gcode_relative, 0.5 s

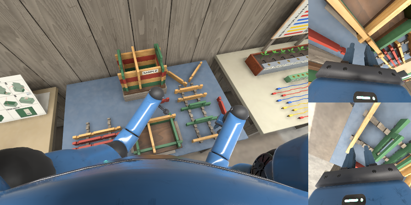R 349 -384 120, 0 0 -100, 55 84 0, 29. L 435 40 130, -6 23 -97, -78 60 19, 33. Base. Head 0 62. Camera 95 0 927, 47 0 -88, 0 -100 0

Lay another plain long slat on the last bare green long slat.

T2 G91 G1 X15.9 Y53.1 Z-11.2 A-7.7 B5.6 C-43.6 S32.6
